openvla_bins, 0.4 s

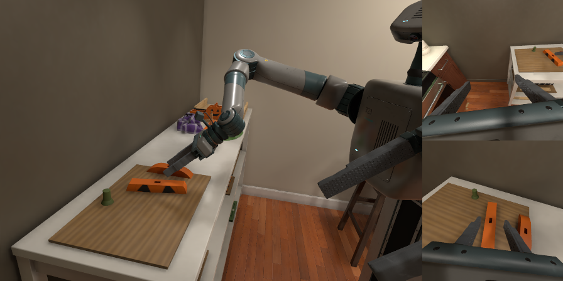R -140 91 893, -79 57 22, 1 -35 94, 65. L 157 88 292, -82 51 24, 6 -35 93, 128. Base. Camera 1356, 6 -94 -34

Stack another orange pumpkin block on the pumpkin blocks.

128 128 127 128 128 128 129 128 128 128 128 128 128 255 128 128 128
